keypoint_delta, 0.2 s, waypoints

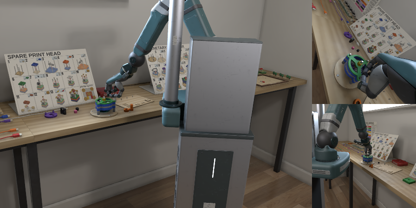R -185 481 1440, 0 100 0, -90 0 44, 0, tips 17 36 104, 18 58 108, 6 45 63. Base. Camera 558, 1 33 94, 100 -4 0

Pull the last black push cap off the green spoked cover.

R500496500496501502504501498t502510497i503486491m500501499 B500500500
